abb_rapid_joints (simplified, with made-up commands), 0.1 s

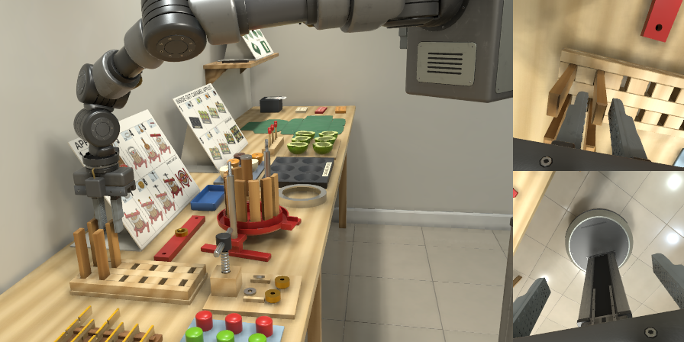R joints 129 9 -85 139 -64 32 -130, 282 -60 442, 0 0 -100, 0 -100 0, 110. L joints 87 63 -124 57 -57 18 -137, 458 678 120, 0 0 -100, -73 -68 0, 24. Torso joints 818. Base. Camera -499 947 511, 80 -53 -29, -56 -82 -5
T_ROB_R: MoveAbsJ [129.4,8.9,-85.3,139.2,-64.2,32.1,-130.5], v10, fine, tool0;
T_ROB_R: g_MoveTo 110.0;
T_ROB_L: MoveAbsJ [86.6,63.0,-124.1,57.3,-56.8,17.5,-137.2], v10, fine, tool0;
T_ROB_L: g_MoveTo 23.9;
Set_torso [818.0];
Set_base [0.0,0.0,0.0];

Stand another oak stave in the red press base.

T_ROB_L: MoveAbsJ [86.6,63.1,-124.0,57.4,-56.7,17.4,-137.1], v10, fine, tool0;
